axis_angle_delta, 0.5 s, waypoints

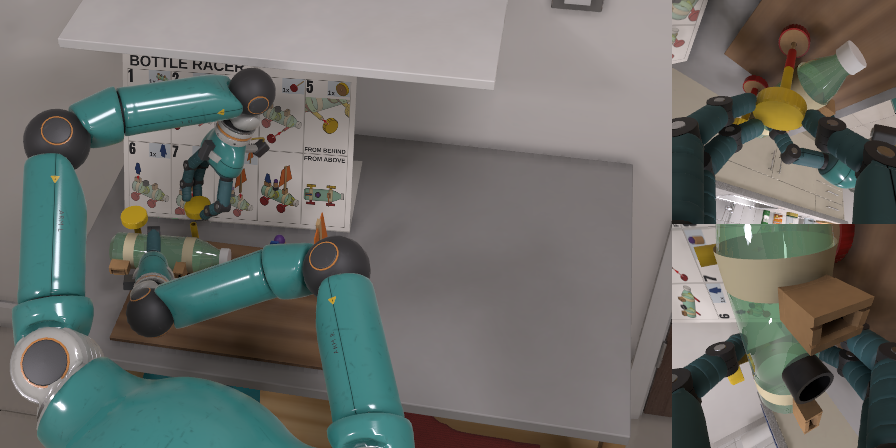R 434 324 81, 74 52 -42, -42 -13 -90, 53, tips 0 -37 145, 12 34 146, -12 34 147. L 503 266 163, -29 35 -89, -57 -81 -13, 32, tips 0 23 144, 12 -29 147, -12 -24 147. Camera -494 -503 1362, 62 32 -71, 43 -90 -3

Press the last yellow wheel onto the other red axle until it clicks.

right position: 0.0 0.0 -2.0; rotation: -0.70 0.17 -0.70 0.5; gripper: 3.9; thumb: 0.0 2.2 -0.5; index: 0.0 -2.1 -0.4; middle: 0.0 -1.9 -0.4
left position: -0.8 0.9 -3.0; rotation: 0.60 0.28 0.74 3.3; gripper: 1.7; thumb: 0.0 -3.3 -1.6; index: 0.0 3.5 -1.4; middle: 0.0 3.2 -1.4
